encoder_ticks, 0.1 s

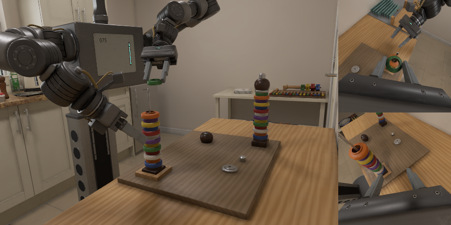R joints 96 65 -109 104 -35 21 -114, 540 -303 188, 24 68 -70, 94 -34 0, 64. L joints 113 5 -102 112 -38 -13 -48, 475 -145 315, 29 -65 -70, -91 -41 0, 44. Torso joints 731. Camera 989 -715 379, -61 76 -22, 78 62 -5
3140,2793,812,3236,1645,2292,753,64,3337,2107,884,3317,1613,1896,1503,44,731

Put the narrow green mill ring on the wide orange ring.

3142,2793,813,3238,1643,2292,755,64,3340,2047,885,3242,1616,1909,1514,34,730
